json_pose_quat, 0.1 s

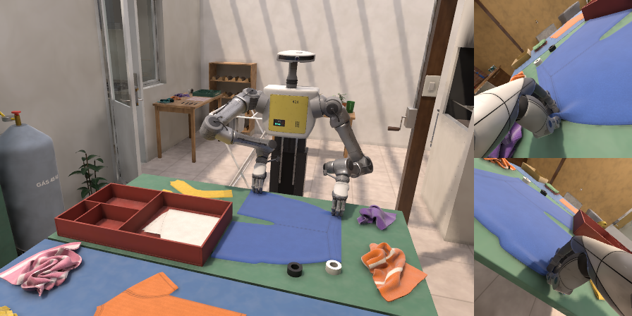R 394 -84 815, 8 0 -100, 100 -1 8, 2, tips 18 47 130, 24 63 134, 7 67 134, -11 65 131. L 515 311 816, 9 -1 -100, -100 0 -9, 6, tips 17 -42 132, 24 -62 134, 6 -66 134, -11 -63 131. Base. Camera 2003 248 1595, -90 -26 -34, -28 96 2
{"right": {"position": [0.394, -0.084, 0.815], "rotation": [0.030, 0.709, 0.704, 0.028], "gripper": 0.002, "thumb": [0.018, 0.047, 0.130], "index": [0.024, 0.063, 0.134], "middle": [0.007, 0.067, 0.134], "ring": [-0.011, 0.065, 0.131]}, "left": {"position": [0.515, 0.311, 0.816], "rotation": [0.029, -0.705, 0.708, -0.033], "gripper": 0.006, "thumb": [0.017, -0.042, 0.132], "index": [0.024, -0.062, 0.134], "middle": [0.006, -0.066, 0.134], "ring": [-0.011, -0.063, 0.131]}, "base": [0.000, 0.000, 0.000]}

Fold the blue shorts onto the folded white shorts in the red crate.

{"right": {"position": [0.394, -0.084, 0.814], "rotation": [0.030, 0.709, 0.704, 0.027], "gripper": 0.006, "thumb": [0.016, 0.042, 0.132], "index": [0.024, 0.062, 0.134], "ring": [-0.011, 0.063, 0.131]}, "left": {"position": [0.515, 0.311, 0.815], "gripper": 0.008, "thumb": [0.016, -0.039, 0.133], "index": [0.024, -0.062, 0.135], "middle": [0.006, -0.064, 0.134], "ring": [-0.011, -0.061, 0.131]}}
